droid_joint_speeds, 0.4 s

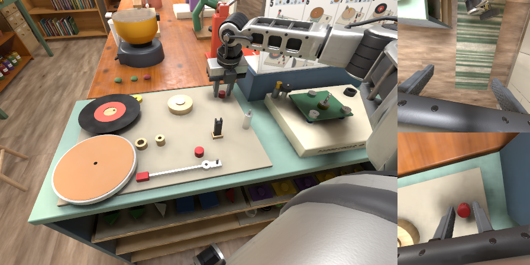R joints 80 63 -84 89 -102 80 48, 501 -381 27, 16 -6 -99, -36 -93 0, 35. L joints 121 85 -90 124 111 -114 104, 290 350 211, 0 0 -100, -87 50 0, 110. Torso joints 320. Base. Head -32 48. Camera 107 -42 391, 57 -35 -74, -53 -85 0

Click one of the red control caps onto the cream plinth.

[0.00, 0.00, 0.00, 0.00, 0.00, 0.00, -0.02, 1.00, 0.00, 0.00, 0.00, 0.00, 0.00, 0.00, 0.00, 0.00, 0.000, 0.000, 0.000, 0.000, 0.00, 0.00]
